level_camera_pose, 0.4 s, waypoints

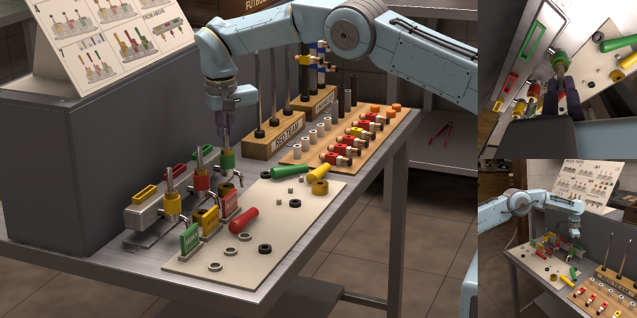R -58 597 1563, 0 100 1, 92 -1 40, 11. Base. Camera 741, -2 39 92, 100 4 0
R486649641500600501592499540011 B500500500

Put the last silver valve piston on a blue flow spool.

R485650641500600501592500540007
